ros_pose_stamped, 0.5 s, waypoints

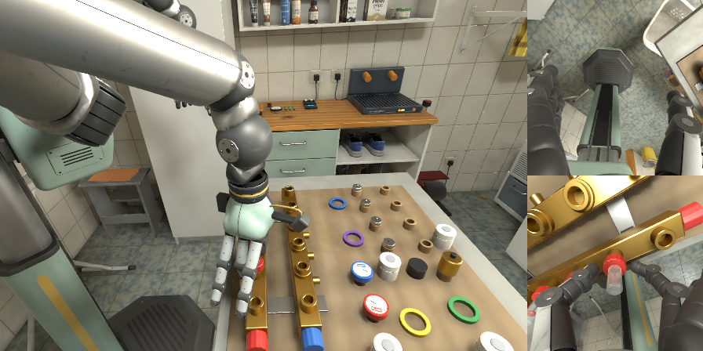R 183 -531 103, 0 0 -100, -92 -39 0, 38, tips 0 -29 145, 23 102 129, 0 27 147, -23 100 132. L 409 -47 239, 0 0 -100, 0 -100 0, 126, tips 0 76 145, 23 -74 147, 0 -74 147, -23 -74 147. Base. Camera -35 -788 482, 60 61 -52, 70 -72 -4
right_pose: {position: {x: 0.1834, y: -0.5312, z: 0.1026}, orientation: {x: -0.833, y: 0.554, z: -0.001, w: 0.001}}
right_gripper: {position: 0.0375}
right_thumb: {thumb_x: 0.0000, thumb_y: -0.0286, thumb_z: 0.1448}
right_index: {index_x: 0.0230, index_y: 0.1023, index_z: 0.1293}
right_middle: {middle_x: 0.0000, middle_y: 0.0266, middle_z: 0.1466}
right_ring: {ring_x: -0.0230, ring_y: 0.0998, ring_z: 0.1317}
left_pose: {position: {x: 0.4085, y: -0.0471, z: 0.2387}, orientation: {x: -1.000, y: 0.000, z: 0.001, w: 0.001}}
left_gripper: {position: 0.1261}
left_thumb: {thumb_x: 0.0000, thumb_y: 0.0757, thumb_z: 0.1449}
left_index: {index_x: 0.0230, index_y: -0.0741, index_z: 0.1465}
left_middle: {middle_x: 0.0000, middle_y: -0.0741, middle_z: 0.1465}
left_ring: {ring_x: -0.0230, ring_y: -0.0741, ring_z: 0.1465}
base: {forward: 0.0000, left: 0.0000, turn_left: 0.000}

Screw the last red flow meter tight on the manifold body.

right_pose: {position: {x: 0.1834, y: -0.5310, z: 0.1004}, orientation: {x: -0.857, y: 0.516, z: -0.003, w: -0.001}}
right_gripper: {position: 0.0296}
right_thumb: {thumb_x: 0.0000, thumb_y: -0.0236, thumb_z: 0.1448}
right_index: {index_x: 0.0230, index_y: 0.1027, index_z: 0.1299}
right_middle: {middle_x: 0.0000, middle_y: 0.0216, middle_z: 0.1466}
right_ring: {ring_x: -0.0230, ring_y: 0.1028, ring_z: 0.1287}
left_pose: {position: {x: 0.4081, y: -0.0470, z: 0.2388}, orientation: {x: -1.000, y: 0.000, z: 0.001, w: 0.001}}
base: {forward: 0.0000, left: 0.0001, turn_left: 0.000}
